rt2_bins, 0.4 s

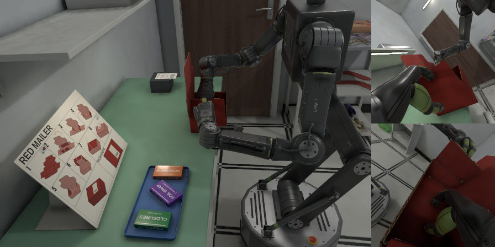R 413 -45 837, 1 0 -100, 6 100 1, 50, tips 15 14 124, 24 79 126, 6 79 125, -10 40 66, -21 39 60. L 403 149 925, 13 -73 -68, -13 66 -74, 70, tips 15 -6 124, 24 -90 125, 6 -92 125, -10 -41 66, -21 -39 59. Base. Camera 308 1133 1517, 16 -83 -53, -99 -13 -8

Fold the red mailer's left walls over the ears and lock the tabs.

0 128 128 128 128 128 128 124 127 128 128 128 128 128 128 129 128 128 128 128 128 128 128 129 105 120 135 129 128 146 128 113 126 128 134 128 128 134 128 128 128 127 128 128 127 128 128 128
